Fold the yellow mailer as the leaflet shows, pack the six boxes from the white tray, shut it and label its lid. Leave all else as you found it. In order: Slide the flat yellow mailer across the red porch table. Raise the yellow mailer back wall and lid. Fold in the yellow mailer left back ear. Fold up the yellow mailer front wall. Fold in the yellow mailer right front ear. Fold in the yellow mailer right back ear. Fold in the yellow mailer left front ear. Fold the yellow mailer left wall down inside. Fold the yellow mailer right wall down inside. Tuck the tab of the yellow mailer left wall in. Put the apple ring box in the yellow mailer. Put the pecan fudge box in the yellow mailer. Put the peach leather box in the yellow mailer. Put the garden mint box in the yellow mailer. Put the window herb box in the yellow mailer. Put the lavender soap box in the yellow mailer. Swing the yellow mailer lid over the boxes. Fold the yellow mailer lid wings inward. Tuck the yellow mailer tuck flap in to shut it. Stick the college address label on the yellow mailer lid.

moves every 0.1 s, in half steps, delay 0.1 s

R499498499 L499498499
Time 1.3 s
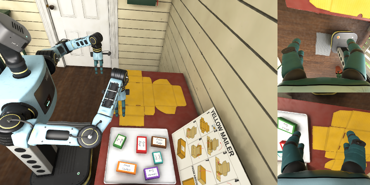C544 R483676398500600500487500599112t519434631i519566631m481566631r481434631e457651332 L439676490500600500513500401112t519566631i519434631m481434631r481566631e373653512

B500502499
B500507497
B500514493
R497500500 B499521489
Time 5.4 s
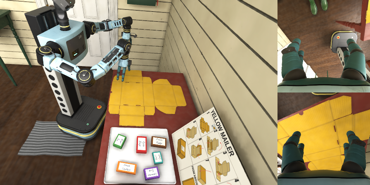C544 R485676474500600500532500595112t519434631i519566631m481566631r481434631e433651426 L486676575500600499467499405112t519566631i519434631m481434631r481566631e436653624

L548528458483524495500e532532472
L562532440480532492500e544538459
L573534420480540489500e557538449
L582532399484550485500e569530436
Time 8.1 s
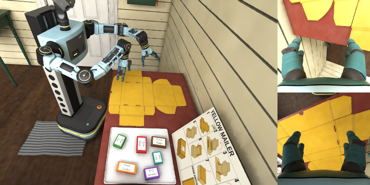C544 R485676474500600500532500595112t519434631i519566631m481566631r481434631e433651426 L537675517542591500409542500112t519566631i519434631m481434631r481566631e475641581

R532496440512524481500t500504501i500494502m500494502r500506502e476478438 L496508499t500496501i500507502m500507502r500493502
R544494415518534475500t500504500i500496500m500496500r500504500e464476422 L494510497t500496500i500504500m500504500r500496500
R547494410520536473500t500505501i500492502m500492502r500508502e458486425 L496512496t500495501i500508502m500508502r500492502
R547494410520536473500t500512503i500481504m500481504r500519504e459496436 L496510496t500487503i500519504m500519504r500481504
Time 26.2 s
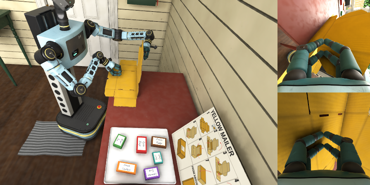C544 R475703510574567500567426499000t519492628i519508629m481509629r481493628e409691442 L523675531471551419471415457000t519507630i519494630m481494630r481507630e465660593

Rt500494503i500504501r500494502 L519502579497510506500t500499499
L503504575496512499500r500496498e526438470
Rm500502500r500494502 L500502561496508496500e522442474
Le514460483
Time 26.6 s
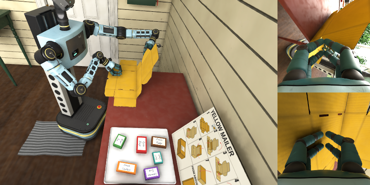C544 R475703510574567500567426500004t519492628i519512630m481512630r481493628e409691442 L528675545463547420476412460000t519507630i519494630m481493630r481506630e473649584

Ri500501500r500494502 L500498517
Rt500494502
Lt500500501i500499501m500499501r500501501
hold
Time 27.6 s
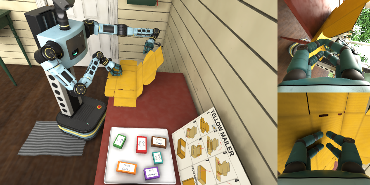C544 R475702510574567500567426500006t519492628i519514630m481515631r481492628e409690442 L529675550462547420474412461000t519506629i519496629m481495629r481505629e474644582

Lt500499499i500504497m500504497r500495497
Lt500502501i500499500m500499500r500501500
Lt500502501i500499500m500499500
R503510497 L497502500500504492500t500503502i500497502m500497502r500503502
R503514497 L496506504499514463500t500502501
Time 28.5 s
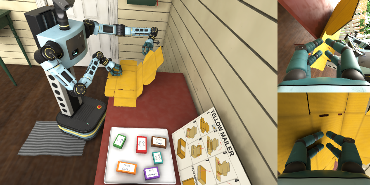C544 R475703510574567501567426500005t519492628i519514630m481515631r481493628e409690442 L528677551468555423449421465005t519511631i519490631m481489631r481510631e468649594

L490518513494536401500i500499500r500501500
L490518513494538401500
L492518512496542402500
L495520511499546402500
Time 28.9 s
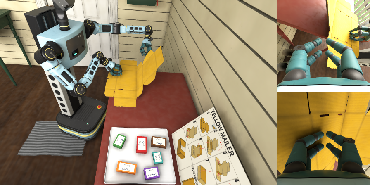C544 R475703510574567501567426500005t519493628i519514630m481515631r481493628e409691442 L527680553491566426405471486009t519513631i519488631m481487631r481512631e458652609

L497522509502548405500t500501500i500499500m500499500r500501500
L502524507506552409500t500501500
L504526504512558412500
L507528501519562416500e490500507
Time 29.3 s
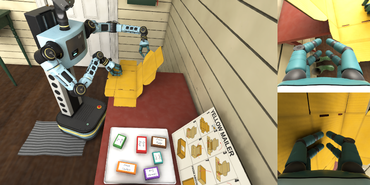C544 R475703510574567501567426500005t519493628i519514630m481515631r481493628e409691442 L527684555509566426405528514010t519513631i519487631m481487631r481513631e449651617

L511530497526566423500i500499500m500499500r500501500
L514530494535568428500
L517530488541570431500t500501500i500499500m500499500r500501500
L517532483545570435500
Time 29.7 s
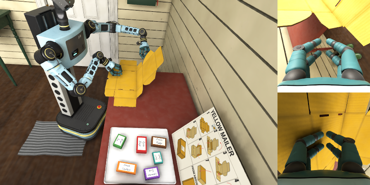C544 R475703510574567501567426500005t519493628i519514630m481515631r481493628e409691442 L529690555513571431441562552011t519514631i519486631m481486631r481514631e449652617

L516532471546566439500
L508532447540556449500
L494532431530544462500
L463524440515528481500
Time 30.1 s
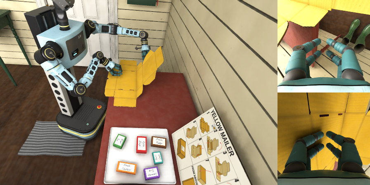C544 R475703510574567501567426500005t519493628i519514630m481515631r481493628e409691442 L532696551517582445491557582013t519515631i519486631m481486631r481515631e453655612

L435516461504516498500
L415504483497508511500
L408496493496506516500
L408490493498504517500
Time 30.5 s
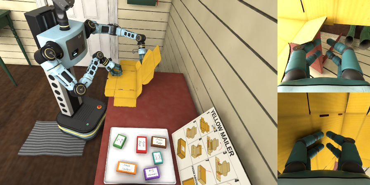C544 R475703510574567501567426500005t518493628i519514630m481515631r481493628e409691442 L523699543515584447506552585013t519515631i519486631m481485631r481515631e451656614

L412484485498504517500i500499500
L420476468498504517500
L432474450498504514500
L453478431499504510500e518512484
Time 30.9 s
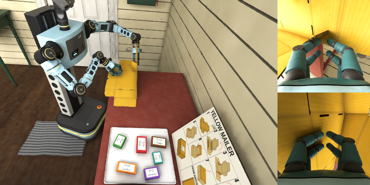C544 R475703510574567501567426500005t518493628i519514630m481515631r481493628e409691442 L507696541506584446503554584012t519515631i519486631m481485631r481515631e446651619

L472488416e534526467
L493498408i500498501
L509508409499500499500
L529520417500500494500i500499500
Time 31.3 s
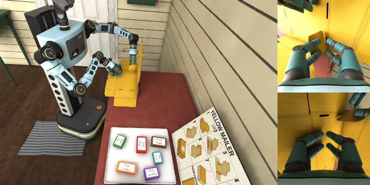C544 R475703510574567500567426500005t518493628i519514630m481515631r481493628e409691442 L501694528501584446502554584013t519515631i519485631m481488630r481515631e451654615

L539526432500498492500i500501500m500497501
L533522457i500501500m500496502
hold
Lm500499500
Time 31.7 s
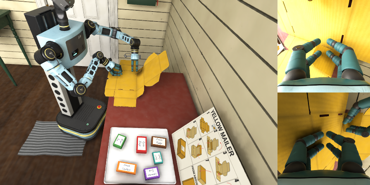C544 R475703510574567501567426500005t519493628i519514630m481515631r481493628e409691442 L505697516504584446503554584014t519515631i519485631m481486631r481515631e457661605

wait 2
Lm500501500
hold
L503500500
hold
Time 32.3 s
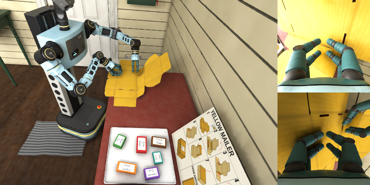C544 R475703510574567501567426500005t519493628i519514630m481515631r481493628e409691442 L507698515505584446503554584013t519515631i519485631m481485631r481514631e458661604

L503500500r500501500
hold
hold
hold
hold
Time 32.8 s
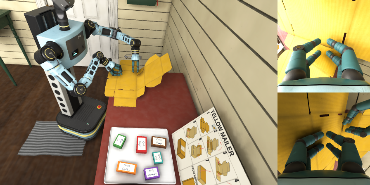C544 R475703510574567501567426500005t519493628i519514630m481515631r481493628e409691442 L507698515505584446503554584013t519515631i519485631m481485631r481514631e458661604

hold
Lr500502501
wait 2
L500502500
L499494501
L493460507500500503500
L485420513t500501500i500499500m500499500r500503501
L483390512
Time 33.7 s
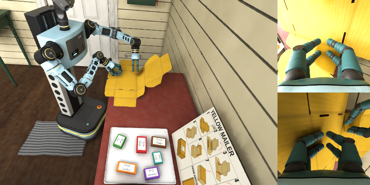C544 R475703510574567501567426500005t519493628i519514630m481515631r481493628e409691442 L507696515505584446503554584013t519515631i519485631m481486631r481515631e458661605

L486382506503502503500t500504500i500496500m500496500r500504500
L489408497509502503500t500503500i500497500r500502500
L488440492513502504500t500505500i500495500m500495500r500504499
L487470488517500502500m500496500
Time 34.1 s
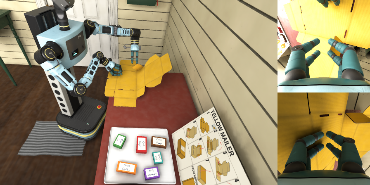C544 R475703510574567501567426500005t519493628i519514630m481515631r481493628e409691442 L504676517503585448503552585020t519518631i519482631m481482631r481518632e460655605

L488486486518500501500t500505500i500495500m500495500r500505500
L488496486518500501500i500496500m500496500r500504500
L488500486518500501500t500505500i500494500m500495500r500505500
L487502485518500501500t500504500m500496500r500504500
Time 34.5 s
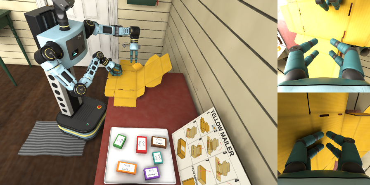C544 R475703510574567501567426500005t519493628i519514630m481515631r481493628e409691442 L502674515503590457502543590030t519523631i519477631m481477631r481523631e464653600

L487504485518500501500t500505500i500495500m500495500r500505500
L487506485518500501500t500504500i500496500m500495500r500504500
L488506486517500502500t500505500i500495500m500494500r500505500
L488506486517500502500t500504500i500495500r500505500
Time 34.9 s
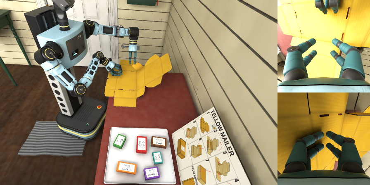C544 R475703510574567501567426500005t519493628i519514630m481515631r481493628e409691442 L500675513502595468502532595041t519529631i519472631m481472631r481528631e468653594

L488506486518500501500t500505500i500495500m500495500r500506500
L488506486518500501500t500504500i500495500m500495500r500505500
L488506486518500501500t500505500i500495500m500494500r500505500
L488508486518500501500t500504500i500495500r500505500e515484470
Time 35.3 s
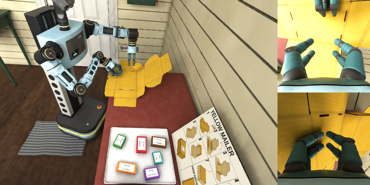C544 R475703510574567501567426500005t519493628i519514630m481515631r481493628e409691442 L498676511501598478502522598052t519534631i519466631m481466631r481534631e470652589

L488508486518500501500t500505500i500494500m500495500r500505500e515480470
L487512485518500501500t500504500m500495500r500505500e513480471
L488514486518500501500t500505500i500494500m500494500r500506500e512482473
L488522486518500501500t500504500e512480473
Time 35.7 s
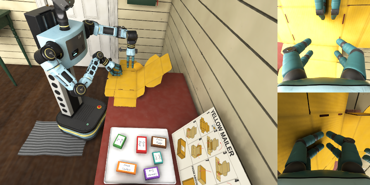C544 R475703510574567500567426500005t519493628i519514630m481515631r481493628e409691442 L496678508501599489502511599063t519540631i519461631m481461631r481539631e473649583

L488534486518500501500t500504500i500496500m500496500r500504500e509484476
L491564489513500501500e504500484
L496592493508500500500
L497608497
